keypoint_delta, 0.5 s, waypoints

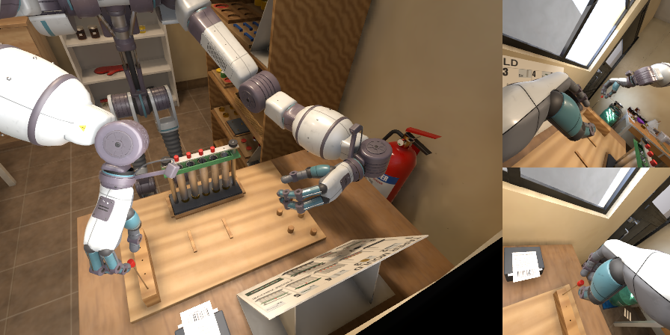R -249 560 282, 0 100 0, -36 0 -93, 24, tips 21 36 153, 34 80 155, 9 80 155. L 112 531 461, -92 35 15, 21 13 97, 42, tips 22 -27 153, 30 -89 155, 6 -89 154. Base. Camera 807, 3 71 71, 100 -4 0

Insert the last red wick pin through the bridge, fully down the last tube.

R507518500493500481506499516t500509500i500490500m500489500 L501500500499500495501501504t500500500i500500500m500500500 B500500500
